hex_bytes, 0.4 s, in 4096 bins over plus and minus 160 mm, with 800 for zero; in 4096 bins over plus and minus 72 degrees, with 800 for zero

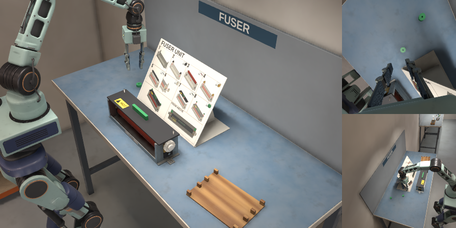R -183 870 1511, -7 100 1, 95 7 31, 45. Base. Camera 1013, -1 61 79, 100 2 0

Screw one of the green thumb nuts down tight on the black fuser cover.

92E8FBAE47B57E08D3ABB800800800
